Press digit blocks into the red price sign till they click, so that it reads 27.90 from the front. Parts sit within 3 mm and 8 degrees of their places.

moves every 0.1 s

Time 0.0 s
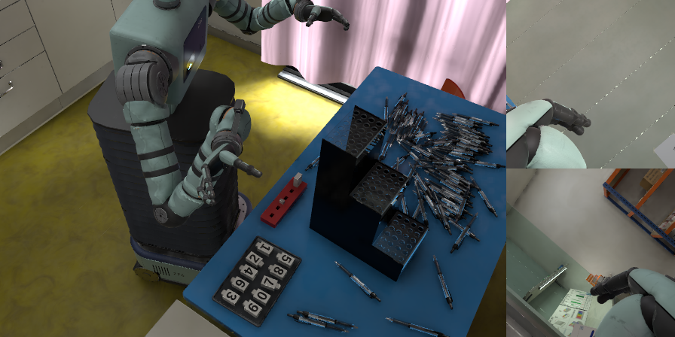C549 R490673385555486417416499445081t513490603i518589604m503590605e448742422 L548684531497485401400500503080t513510603i518411604m503411605e494739622

R499499500 L499499500
B499497501
R499498501 B497489502
L498498499 B494479504
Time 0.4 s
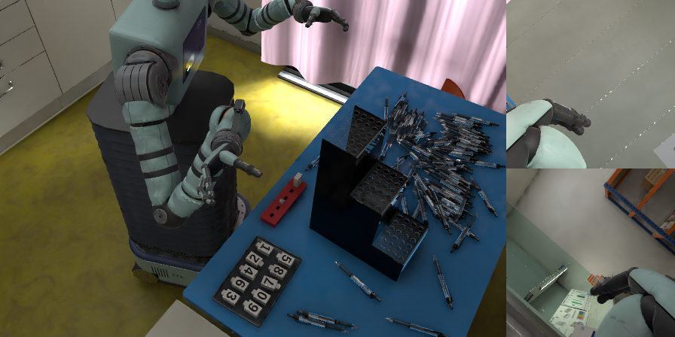C549 R490673384555485418417499445081t513490603i518589604m503590605e447742420 L547685530498484401400499502080t513510603i518411604m503411605e493739620

R496501495 B492468507
B489459509
B487451510
B486445511
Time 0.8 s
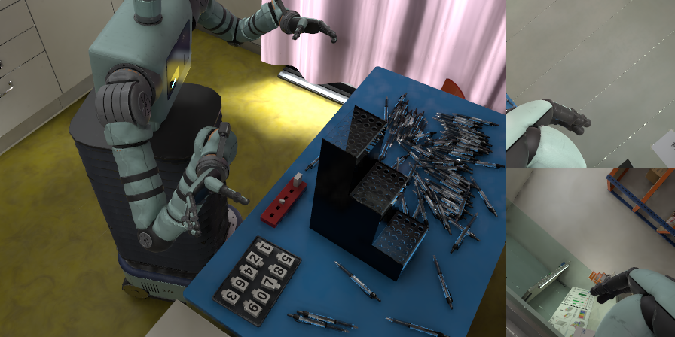C549 R483673366557486419418499442081t513490603i518589604m503590605e441742404 L536684514501485401400500499080t513510603i518411604m503411605e482739605

B485441512
B484438512
B483438513
B484440513
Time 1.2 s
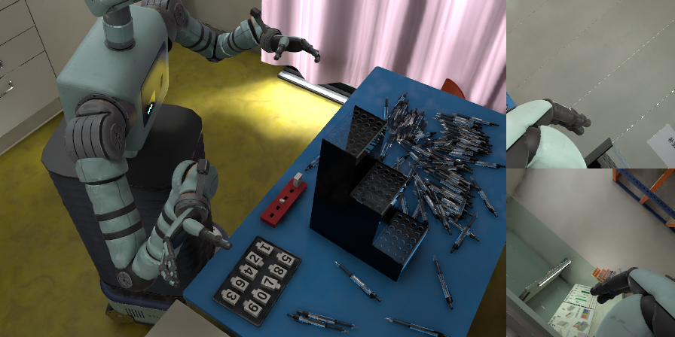C549 R476673343560486422421499439081t513490603i518589604m503590605e433742380 L524684493505485401400499495080t513510603i518411604m503411605e466739583

B485443511
L500499502 B486448510
B488455509
B491463508
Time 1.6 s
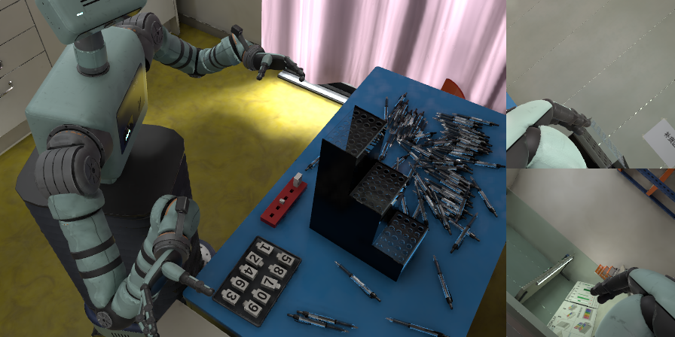C549 R471674324563486423423500437081t513490603i518589604m503590605e426742359 L514684475508485401400500492080t513510603i518411604m503411605e453739563

B493473506
B495484503
hold
hold
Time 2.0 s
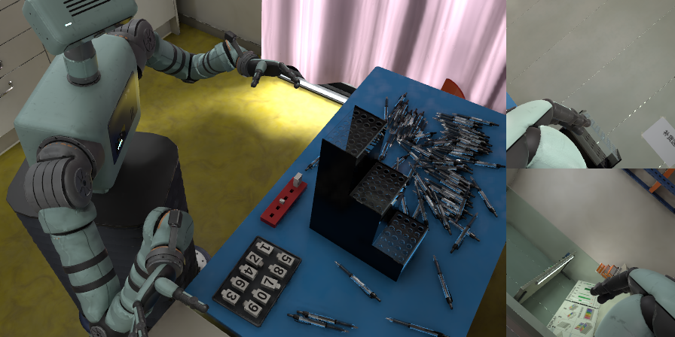C549 R470673319563486424423499436081t513490603i518589604m503590605e425742352 L511684471508485402400500491080t513510603i518411604m503411605e448739556

hold
hold
hold
hold
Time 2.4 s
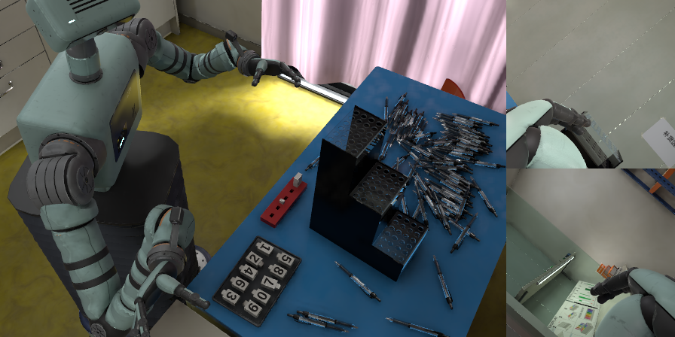C549 R470673320563486424423499436081t513490603i518589604m503590605e424742352 L511684471508485402400499492080t513510603i518411604m503411605e448739556

hold
hold
hold
Rm500499500
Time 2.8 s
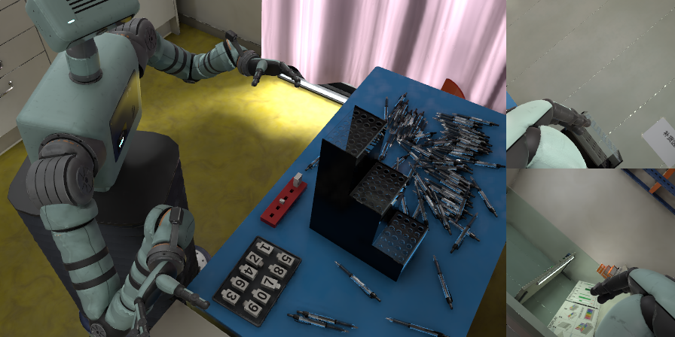C549 R470673320563486424423499436081t513490603i518589604m503590605e424742352 L511685471508485402400499492080t513510603i518411604m503411605e448739556

Ri498500500m500484499
Ri496500500m500463488
Ri496500500m501454468
Ri497500500m502466463
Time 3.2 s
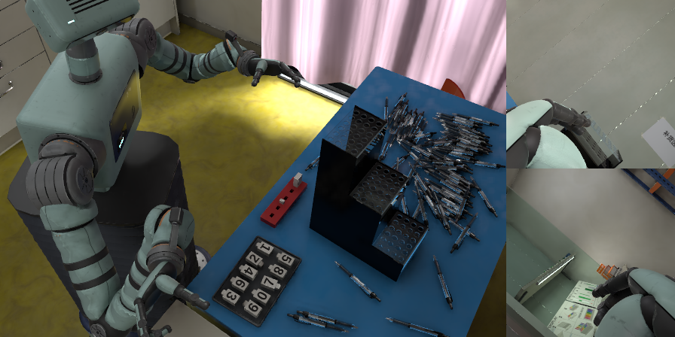C549 R470673320563486424423499436064t513490603i514589604m504544583e424742352 L511684471508485402400499492080t513510603i518411604m503411605e448739556

hold
hold
Rm500499494
Lt500499500
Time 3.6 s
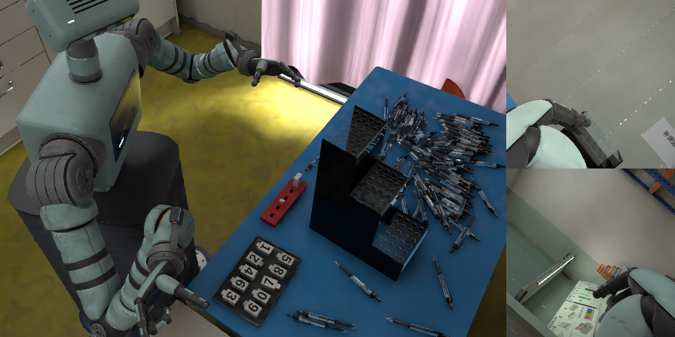C549 R470673320563486424423499436061t513489603i513589604m505536564e424742352 L511684471508485402400499492080t513510603i518411604m503411605e448739556

R500501500497502501500t500506501i500495501 L501500499t500494501i500506501m500506500
R503504500492505502500t500511501i500489501 L505502498499500499500t500489501i500511501m500512500
R506507501487508503500t500513501i500487501 L510504497499499497500t500485501i500512501m500512500
R508510503482509505500t500512500i500487500 L514507495499498496500t500488500i500511500m500512500
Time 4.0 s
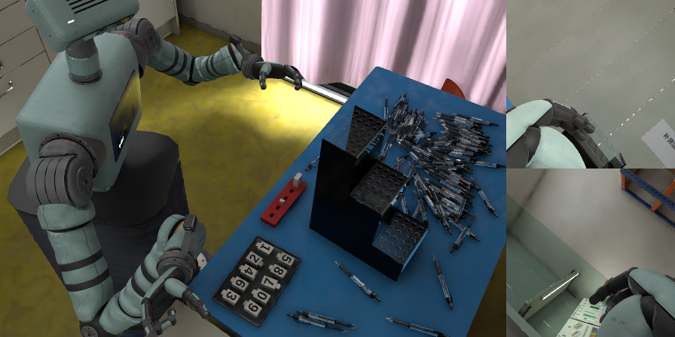C549 R472676320557476421418487445042t513501605i513576605m505536563e420742350 L515686470509483402400502491061t513497605i518423606m503422605e449740554

R510512505476508506500t500512500i500488500 L516510493499498496500t500489500i500511500m500512500
R510512508473506507500t500513500i500488500 L516511491500498496500t500488500i500510500m500512500
R509512510472504508500t500512500i500488500e474488482 L514513490501497497500t500488500i500511500m500512500
R508511511471503508500t500509500i500495500e477484481 L513514490502496498500t500499500i500501500m500501500
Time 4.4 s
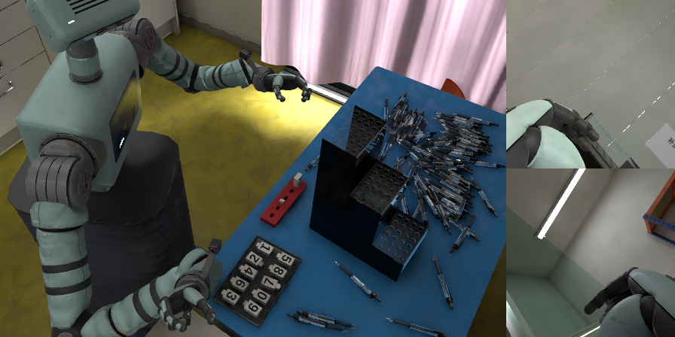C549 R477681324554452432417458464020t513516605i513561605m505536563e408739344 L522693466512483402401507487034t513484605i518436606m504437605e450743548

R507510511472501509500t500501500i500496500 L512514489504496499500t500495499i500504499m500502499
R507509511472500510500t500502500 L510514487505495500500t500499500i500504500m500503500
R506509511472500511500t500502499i500496499 L509514487506494502500t500496500i500505500m500505500
R506509511472500511500t501509498i501491498m500500498 L508514487507494504500t500497500i500504500m500504500
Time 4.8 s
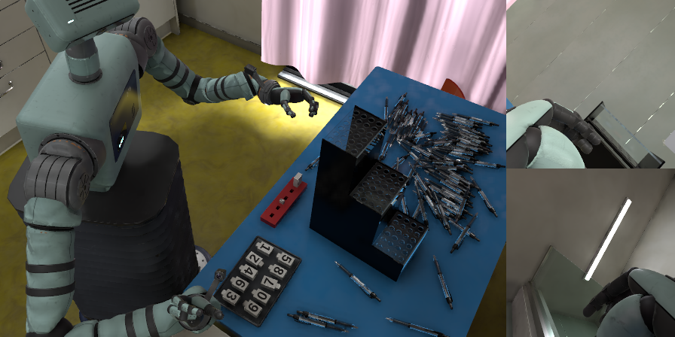C549 R480686330563436456426434489015t513519604i513558605m505536563e400732337 L528700460519492402402508480029t513482605i518440606m504440605e451747539

R506510511472500511500t500502500i500498500m500500499 L507513489508494506500t500494499i500504499m500501499
R506510511473501512500t500506499i500494499m500500499e491476484 L505510492508493508500t501488497i500508498m500503499
R507510511473502513500t499497501i499504501m500500501 L504508495508493509500t500498500i500502500m500501500
R507510511473503513500 L503507498508494510500t500495499i500504499m500503500
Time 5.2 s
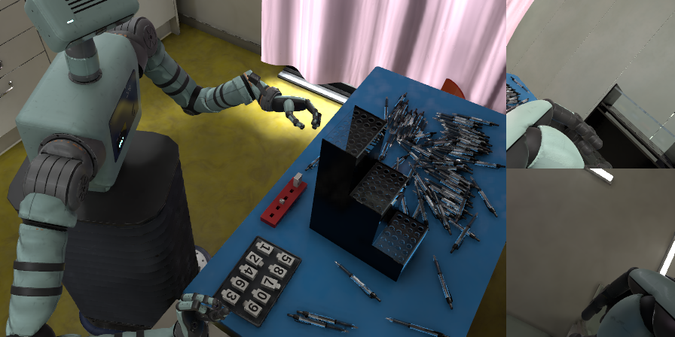C549 R484691335575437482440423521011t513522604i513555605m505536562e395722330 L531705456529506404404499471018t513474603i518446605m504442605e452750530

R507511511474505512500 L502507499508496511500t499506502i500496501m500500501
R508512510473506512500 L501506499508497511500
R509512510473508511500 L500506499509498510500t500505501
R510512510474510510500e499477490 L499506498510500509500
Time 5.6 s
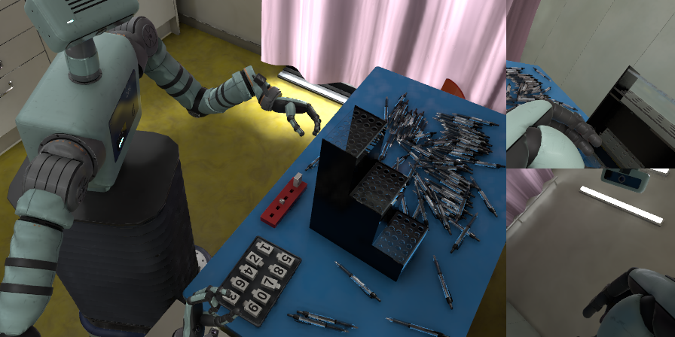C549 R489698340585447496458430558015t512520605i513558605m505536562e393713326 L531710455530524408407488466024t513479605i518442605m504442605e457748526

R510512510474511509500 L498506498510503509500
R511513510474513507500 L498506498510505508500
R512513510474514506500 L498505498510506507500
R512513511474514505500 L498505498510507507500
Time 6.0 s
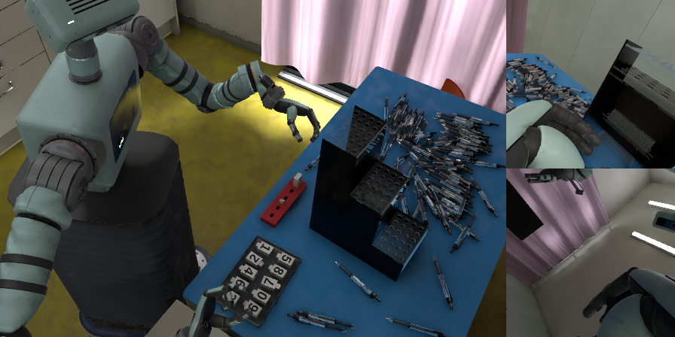C549 R495705344589455498480456587015t512520605i513558605m505536562e392705323 L530713454519541411406481471024t513479605i518442605m504442605e464744527

R513514512475515504500 L498505498509508506500
R514514513475517504500 L498505498509509505500
R515515516476517505500e499497499 L497505499509510504500
R515518519477517507500 L497505499508511504500
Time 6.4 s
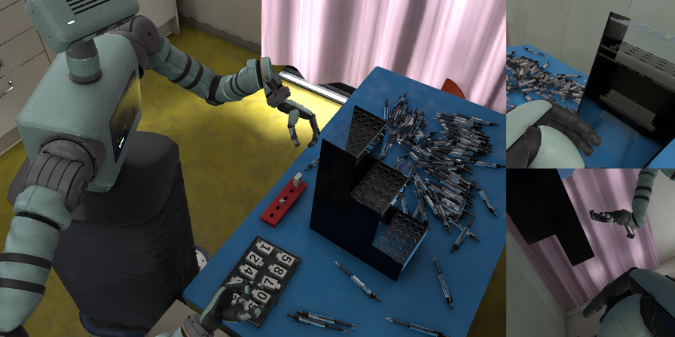C549 R502713349591459491506492599015t512520605i513558605m505536562e392704323 L529717453503554416404478482024t513479605i518442605m504442605e470739529

R513521522478517511500 L498505500507511504500
R511525524481516516500 L498504500506511504500
R507529527488514521500 L497503500505512503500
R501531529496512525500 L498503500504513502500
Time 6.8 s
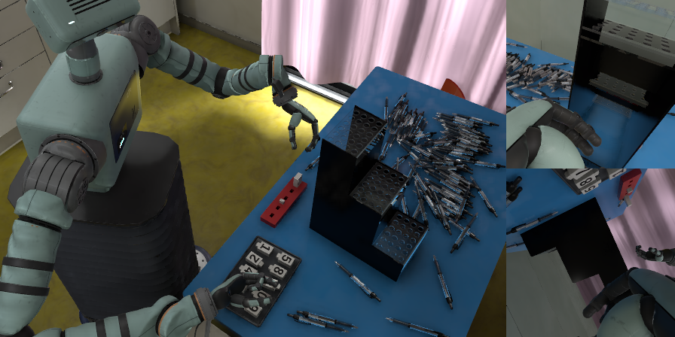C549 R507726359595480476527520594015t512520605i513558605m505536562e389714327 L528720452486561422404474497024t513479605i518442605m504442605e474734532

R495530527503510527500 L498504500504513502500
R491527523509509527500 L498504500503513501500
R489525519513510526500 L499505499501513500500
R487523517516511524500 L499505498500514500500
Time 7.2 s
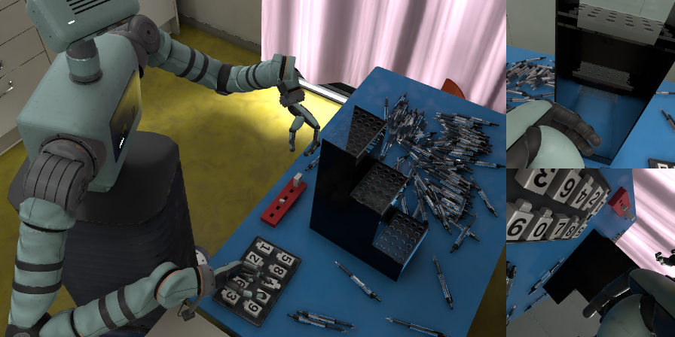C549 R503740368590522463534517593015t512520605i513558605m505536562e387735342 L527722452469563429405472516024t513479605i518442605m504442605e477731532

R486520515518512522500 L499505497499514499500
R485518513518513521500 L499506497498513498500
R485516511517513519500 L499506496497512497500
R486513510516513517500 L499505496497510497500
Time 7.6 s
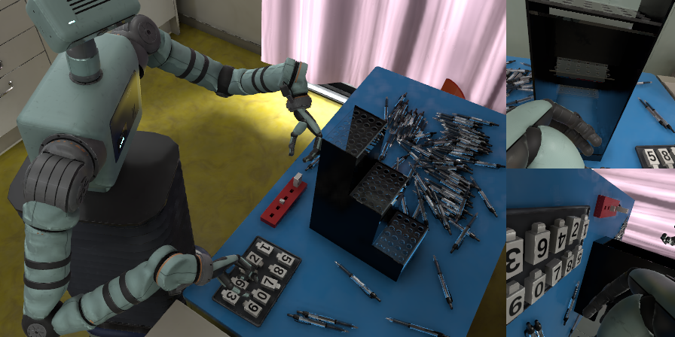C549 R496750374570558458549504587015t512520605i513558605m505536562e389744352 L527726450458562434410476536024t513479605i518442605m504442605e477732530

R487509509513512514500 L499505497497508497500
R489506507510510510500 L499504498497507497500
R493503504507506506500 L499502499498505498500
R497501502503502503500
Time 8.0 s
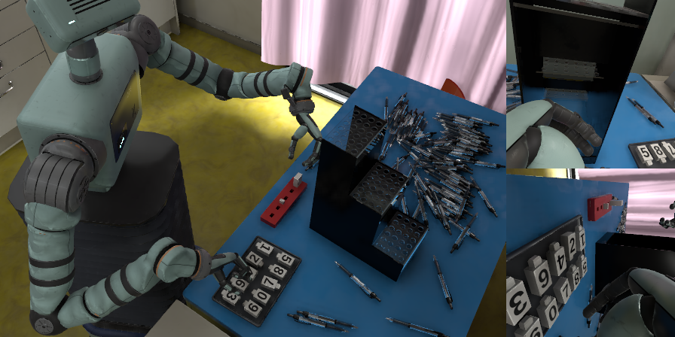C549 R492753376557572459559500581015t512520605i513558605m505536562e390748357 L527727449454561436413480544024t513479605i518442605m504442605e476733529

hold
hold
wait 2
R499498500
R498497500 L498497500
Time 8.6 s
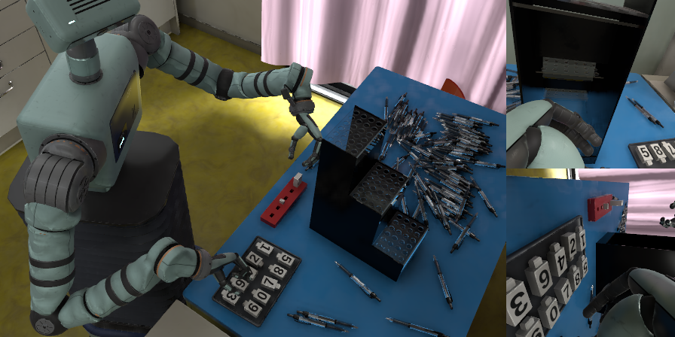C549 R492753376556572459559500581015t512520605i513558605m505536562e390748357 L526727449454561436413480544024t513479605i518442605m504442605e476733529

hold
hold
R500500500 L499499501501500501500
R502506497 L499499500501499503500
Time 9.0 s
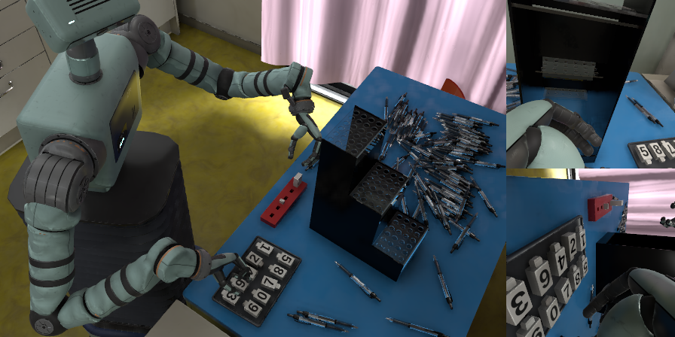C549 R492754376556572459559500581015t512520605i513558605m505536562e390747357 L526727449453561436413479544024t513479605i518442605m504442605e477733529

R504514494e497501504 L499500499502499506500
R506520490e497501505 L499502498505498510500
R507523489 L499503497506497514500
R506520492 L499504497506497516500
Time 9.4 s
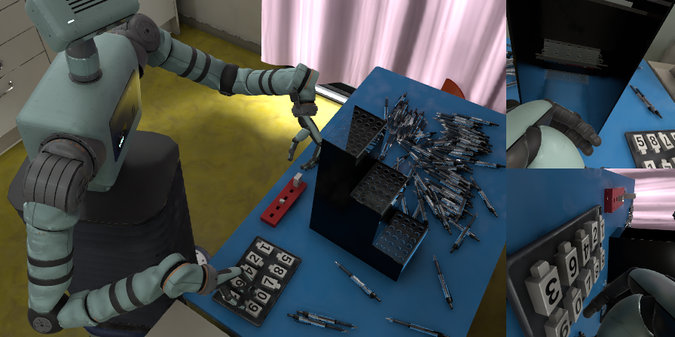C549 R495763371556572459559500581015t512520605i513558605m505536562e389748358 L526729448445557439417461539024t513479605i518442605m504442605e480729528

R504516495 L499504497507497515500e511488494
R502511498 L499502498505497512500
R500507499 L499500499503498508500
L499499500
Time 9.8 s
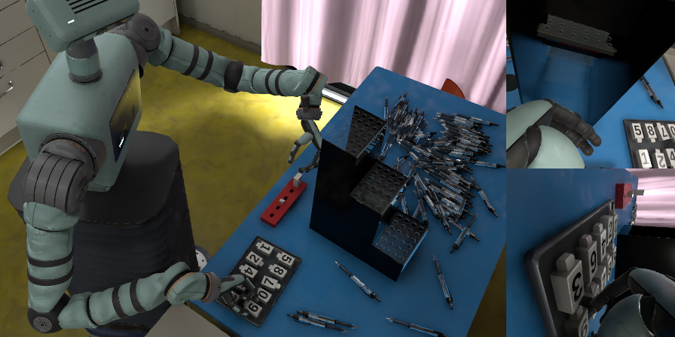C549 R496768370556572459559500581015t512520605i512558605m505536562e388748359 L526730447438551440423445533024t513479605i518442605m504442605e483724527

hold
R500501500
hold
Rt500504500i500497500
R499500499t500506500i500495500
Rt500506500i501495500
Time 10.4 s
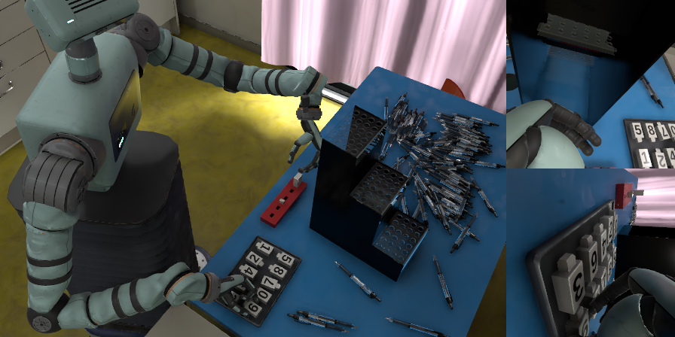C549 R496768370556572459559499581012t512522605i512557605m505536562e388748358 L526730447438551440423445533024t513479605i518442605m504442605e484724527

R499499499t501503499i501497499
R498498500t502509497i502490497m500500498
R498494500t502515495i502484495m500500497
R499489502t501512497i501488497
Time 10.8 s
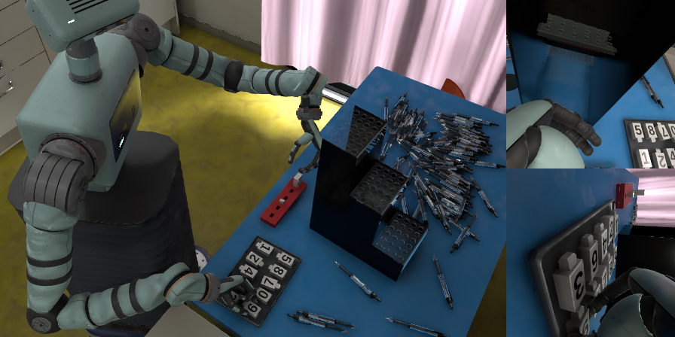C549 R496767370556572459559500581009t513524604i513555605m505536561e388747358 L526730447438551440423445533024t513479605i518442605m504442605e484724527

R501482509498499498500t500507498i501493498m500500497
R503478518497498495500
R506479530496496492500m500500497e508512518
R508482540494495489500
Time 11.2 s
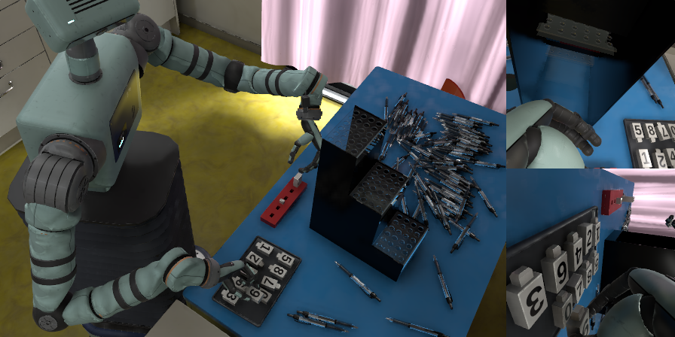C549 R498759377562566458556499583010t513523604i513556605m505536557e391750362 L526730447438551441423445533024t513479605i518442605m504442605e484724527

R509484546493495488500t501508498i501492498m500500497
R509484549493494487500t501510498i501490498
R509484549493494487500t501512497i501488497m500500498
R509485548493494487500t501513496i502486496m500501498
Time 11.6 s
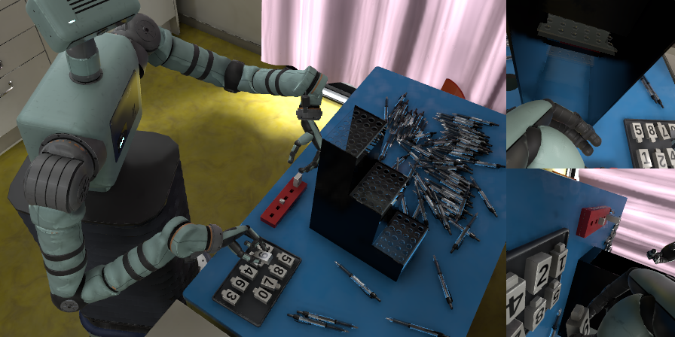C549 R503752398577548457549499587010t513524604i512555605m505536554e395756375 L526730447438551441423445533024t513479605i518442605m504442605e484724527

R510485548493493487500t502515495i503485495
R510485548493493487500t502517495i503483494m500501499e516504516 L499499500500500501500
R509485548493494487500e523502504 L499500499501500503500
R509486547493494487500e528500499 L499501498503499506500
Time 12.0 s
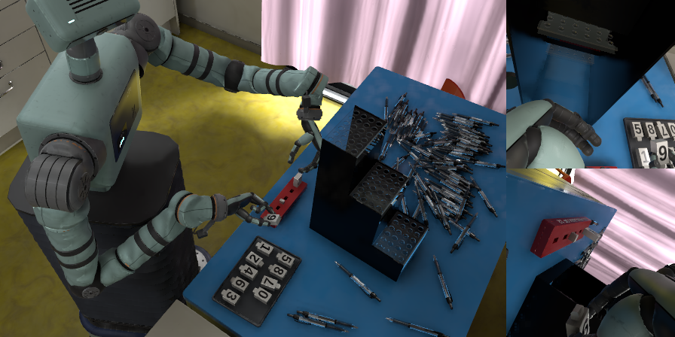C549 R508745420588527461541500591010t513524604i513555605m505538553e402758383 L526730447437550441424443532024t513479605i518442605m504442605e484724527

R509487544494494488500e530499501 L499502497505498511500
R509487541494494489500e532498500 L499503496506497514500
R507490531496495492500e528497498 L499503496505497512500
R504493520497497495500e518497499 L498501498503498508500
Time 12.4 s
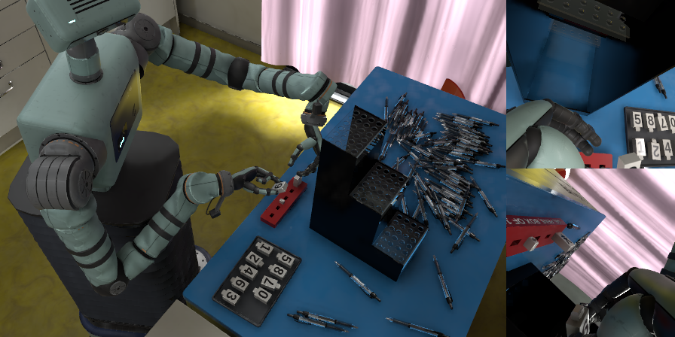C549 R513740438594509466534502594010t513524604i513555605m505538553e414757384 L526732445431543442435428525024t513479605i518442605m504442605e487720524

R501496509t501514496i502486496e509499500 L498499499
R499498502500499499500t501509498i501492498 L499499500501500501500
Rt501507498i501493498
hold
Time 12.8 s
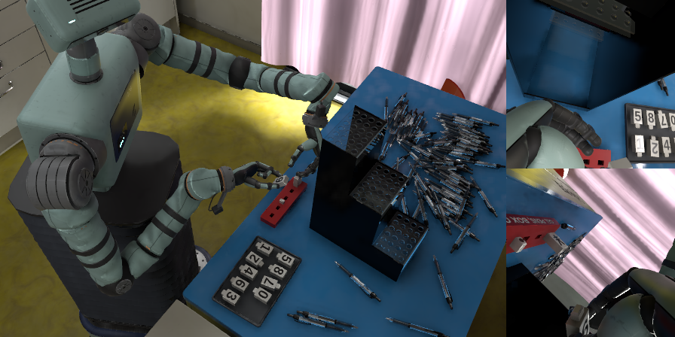C549 R513739441594506467532503595010t513524604i513555605m505538553e416757384 L525732445430541442437425523024t513479605i518442605m504442605e488719524

hold
hold
R499499499 L498498499
hold
hold
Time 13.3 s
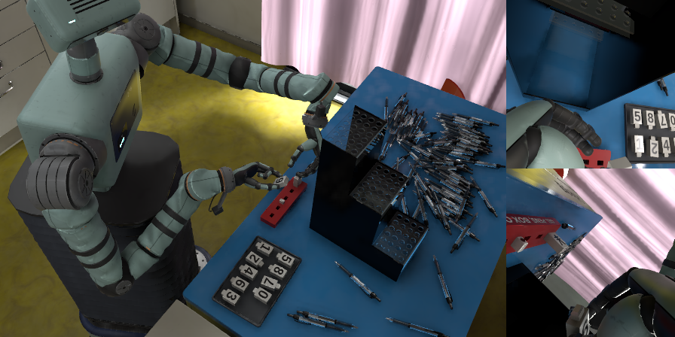C549 R513739440594507468532503595011t513523604i513555605m505538553e416757384 L525732445430541442437426523024t513479605i518442605m504442605e488719524

L499499499
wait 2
L494502496
L489505493500501500500
L487507491
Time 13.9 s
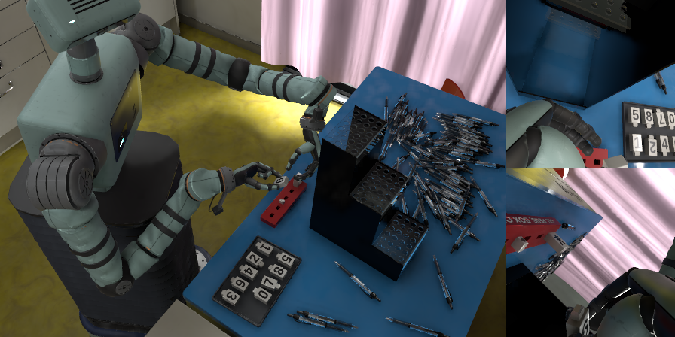C549 R513739440594507468532503595011t513523604i513555605m505538553e416757384 L523734443429541443438426524024t513479605i518442605m504442605e487720523

L487507490t500498500i500502500m500502500
L489505492t500494499
L492503495t500497500m500502500
L495501497t500495500i500505500m500505500
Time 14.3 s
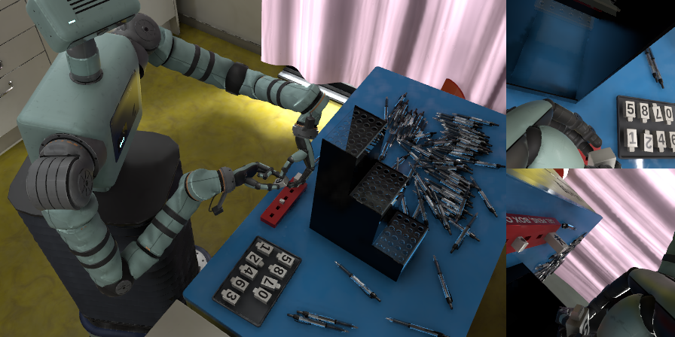C549 R513739440594507468532503595011t513523604i513555605m505538553e416757384 L519737440429541443438426524019t513476604i518444605m504444605e486723522

Lm500505500
L499498499501501500500t500496500i500505500m500505500
Lt500496500i500505500m500505500
Lt500501500i500505500m500501500
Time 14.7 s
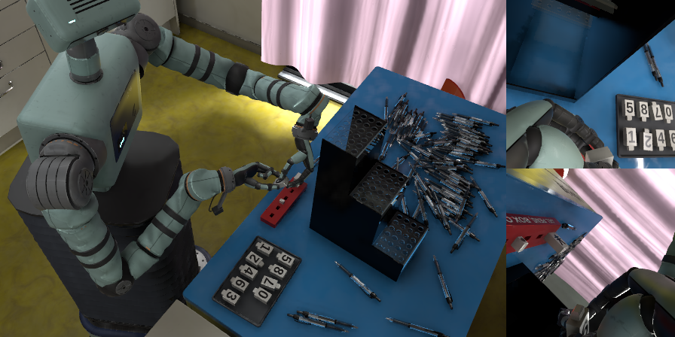C549 R513739440594507467532503595011t513523604i513555605m505538553e416757384 L518737439429542444438425524011t513473605i518449606m504449606e486723522

Lt500496499i500503499m500502499
Lt501488496i500506497m500503498
Lt502481493i499509496m500505497
Rt500506499i501495499 Lm500506497
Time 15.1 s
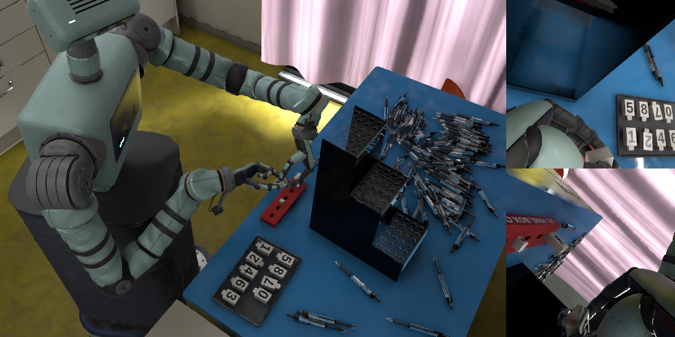C549 R513739440594507468532503595011t513523604i513555605m505538553e416757384 L518737439429542444438425524009t513472604i518450605m503450605e486723522

Rt500502500i500498500 L499499500i499510496
Rt500499500i500501500 Lt502483494
Rt500499500i500501500 Li500511496
R498498500t500498500i500502500 L499498500
